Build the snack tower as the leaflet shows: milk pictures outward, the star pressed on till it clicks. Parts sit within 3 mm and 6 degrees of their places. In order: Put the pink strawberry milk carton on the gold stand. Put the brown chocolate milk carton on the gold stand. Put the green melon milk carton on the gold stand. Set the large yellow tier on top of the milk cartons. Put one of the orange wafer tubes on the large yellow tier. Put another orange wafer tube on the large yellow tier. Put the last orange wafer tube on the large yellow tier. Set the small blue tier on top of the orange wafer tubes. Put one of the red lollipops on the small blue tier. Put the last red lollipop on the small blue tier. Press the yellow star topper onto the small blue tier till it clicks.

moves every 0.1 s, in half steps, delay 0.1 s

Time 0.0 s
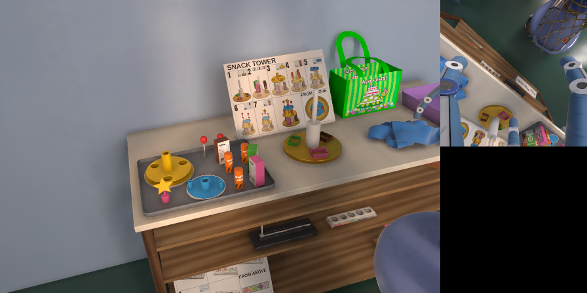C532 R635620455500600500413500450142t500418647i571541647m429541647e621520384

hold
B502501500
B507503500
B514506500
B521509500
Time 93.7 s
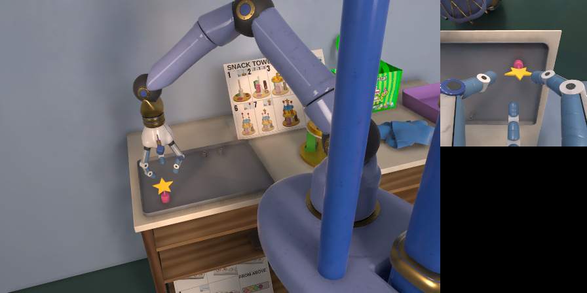C532 R438651463501600501404500527058t500463646i532519646m468518647e505545450

hold
hold
R497514503500498500500t500502500i498498500m502499500
R495532506t500505500i496497500m504498500
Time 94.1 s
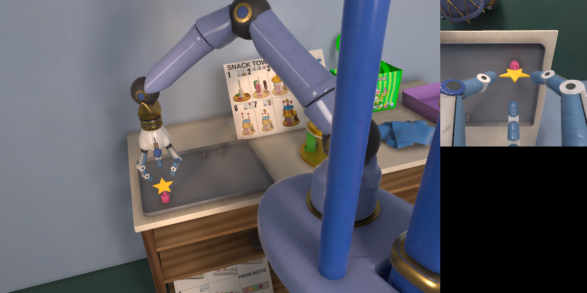C532 R436652463500600501404500527058t500463646i532519646m468518647e504546450

R496552505
R499564502499500502500t500504500i496498500m504498500
R500570500t500504500i496498500m504498500
R500568500t500504500i496498500m504498500
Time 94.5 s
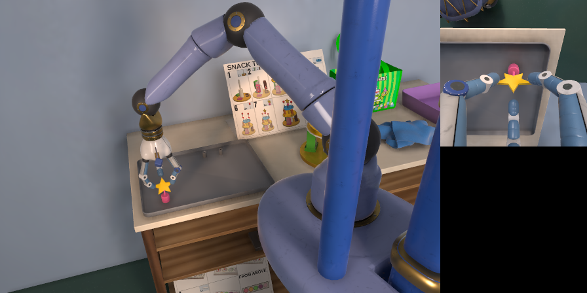C532 R436662463500600500403500526049t500468646i528516646m471517646e501552453

R501556498t500504500i496498500m504498500
R501540498t500504500i496498500m504498500
R502524501t500504500i496498500m504498500
R502514501t500504500i496498500m504497500
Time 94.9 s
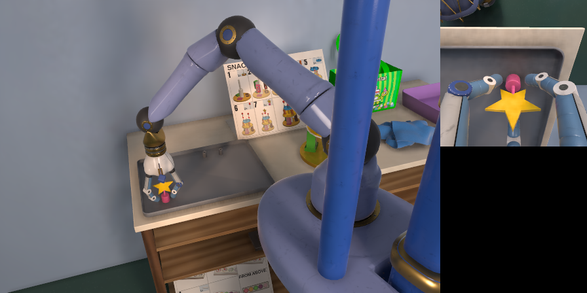C532 R436674463500600500403500526039t500473646i524514646m476514646e496558454

Rt500504500i496498500m504497500
Rt500504500i496498500m504497500
Rt500504500i496497500m504498500
Rt500504500i496497500m504498500
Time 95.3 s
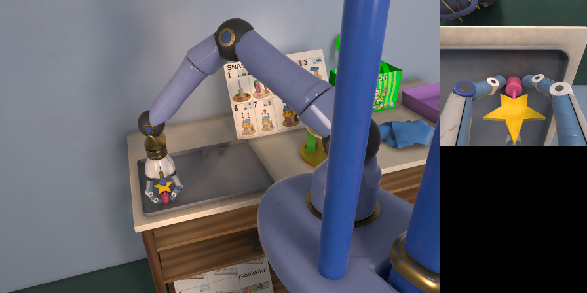C532 R436676463500600500403500526029t500478646i519512646m481511647e496559454

Rt500504500i496497500m504498500
Rt500504500i496497500m504498500
Rt500501499i499499499m501499499
R502496501t500509496i488493494m511493494
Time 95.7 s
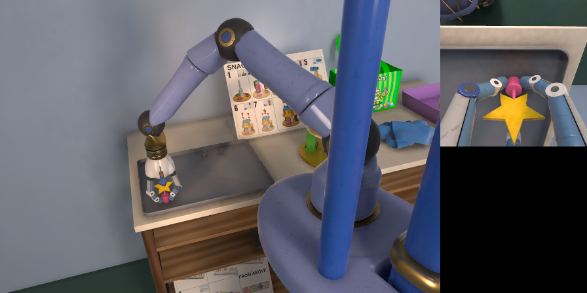C532 R436676463499600500403499526021t500481647i516509647m484509647e496559454

R512478505t500517491i479488486m521488486
R530454511t500522488i473484481m527485481
R560436521e560442508
R587428533m525486483e582432508
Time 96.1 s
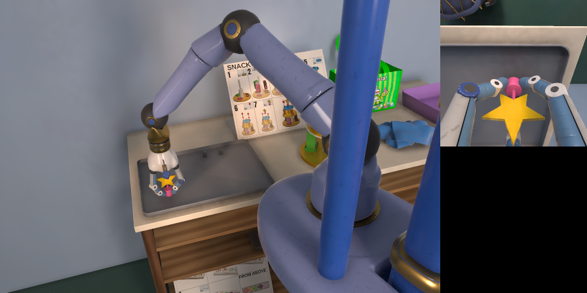C532 R440670465499600500403499526018t500483646i515509646m486508645e499555454

R600424538498502499500e591428500
R606426538498504499500e593432491
R606428538500504497500e594438484
R608428539500504497500
